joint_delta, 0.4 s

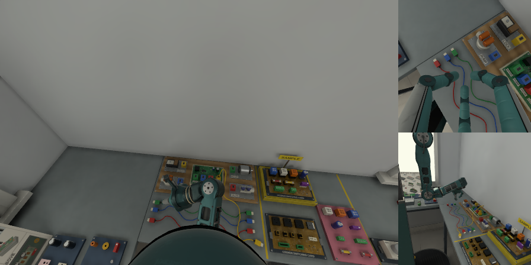R joints 12 -5 119 65 -112 80, 373 98 133, 28 37 -88, 35 -90 -27, 27, tips 0 -22 152, 19 11 153, -19 11 152. Torso joints 751. Base. Camera 109 -2 845, 67 -2 -74, -2 -100 0

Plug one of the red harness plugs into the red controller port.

R511429359688611440499t500501500i500500500m500500500 B500500500
